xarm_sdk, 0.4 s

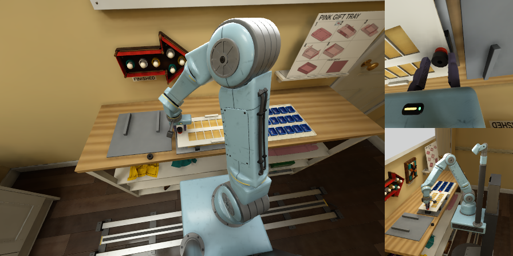R 411 204 80, 0 0 -100, 4 100 0, 38. Base. Camera 13 175 614, 59 -8 -80, -13 -99 0
arm.set_servo_cartesian([411.1, 203.8, 79.7, -179.9, -0.3, 177.6])
arm.set_gripper_position(449)
base.move(0.0, 0.0, 0.0)

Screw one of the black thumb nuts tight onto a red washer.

arm.set_servo_cartesian([398.0, 197.9, 79.1, -179.9, -0.4, 232.3])
base.move(0.0, -0.2, 0.0)
